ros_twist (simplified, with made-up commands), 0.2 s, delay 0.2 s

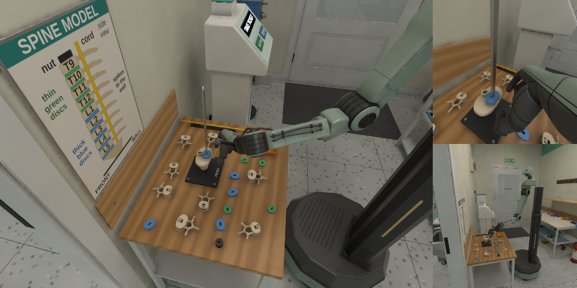R 566 368 128, 41 24 -88, 55 -83 3, 33, tips 21 20 133, 21 93 135, 8 52 83, -14 49 74. Base. Camera 182 884 825, 42 -57 -71, -81 -59 -1

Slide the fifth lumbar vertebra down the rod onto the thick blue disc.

twist: {linear: {x: -0.076, y: 0.075, z: 0.054}, angular: {x: -0.13, y: 0.16, z: 0.69}}
gripper: {position: 0.037}
thumb: {thumb_x: -0.001, thumb_y: -0.005, thumb_z: 0.002}
index: {index_x: 0.000, index_y: 0.000, index_z: 0.000}
middle: {middle_x: 0.000, middle_y: 0.000, middle_z: 0.000}
ring: {ring_x: 0.000, ring_y: 0.000, ring_z: 0.000}
cmd_vel: {linear: {x: 0.000, y: 0.000}, angular: {z: 0.00}}
